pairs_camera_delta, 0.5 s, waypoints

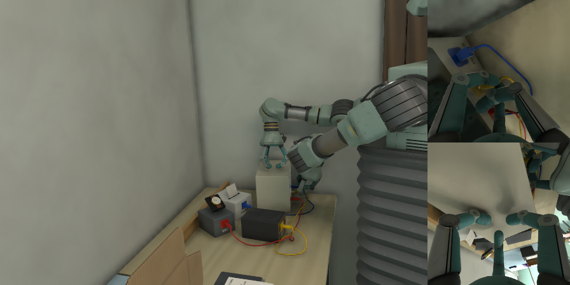R 235 103 1475, 3 100 0, 29 -1 -96, 29, tips 0 -23 133, 19 11 133, -19 11 133. L 366 210 1507, -17 87 47, 97 23 -8, 14, tips 0 -27 98, 8 -3 132, -9 -3 131. Base. Camera 625, -8 -97 -24

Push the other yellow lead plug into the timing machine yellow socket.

R: position x=+0 y=+1 z=+0 rotation rx=+0.1 ry=+0.0 rz=-0.1 grip=+1 thumb thumb_x=+0 thumb_y=+0 thumb_z=+0 index index_x=+0 index_y=+0 index_z=+0 middle middle_x=+0 middle_y=+0 middle_z=+0 | L: position x=-4 y=+3 z=+1 rotation rx=-0.1 ry=-0.1 rz=+0.0 grip=-14 thumb thumb_x=+0 thumb_y=-1 thumb_z=+1 index index_x=-7 index_y=+1 index_z=-5 middle middle_x=+6 middle_y=+0 middle_z=-3 | base forward=+0 left=+0 turn_left=+0.0
